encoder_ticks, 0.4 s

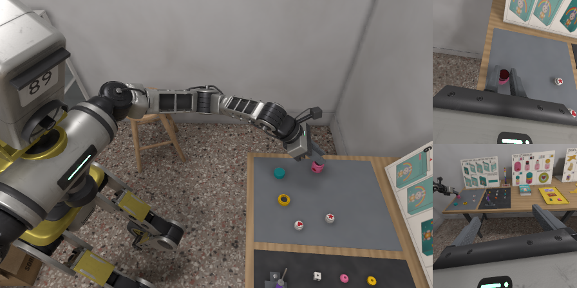R joints -10 59 90 144 -69 89 9, 260 -324 286, 89 34 -29, 39 -91 13, 110. L joints 55 46 -40 91 -145 75 39, 630 342 60, 72 15 -68, 21 -98 0, 21. Torso joints 242. Base. Camera 568 -222 691, -29 60 -74, 93 37 -6
1929,2715,3074,3684,1267,3063,2155,110,2675,2569,1598,3079,400,2904,2492,21,242,0,0,2048

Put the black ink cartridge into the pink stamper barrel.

1929,2715,3074,3685,1267,3063,2155,110,2662,2569,1595,3078,392,2890,2498,16,242,0,0,2048
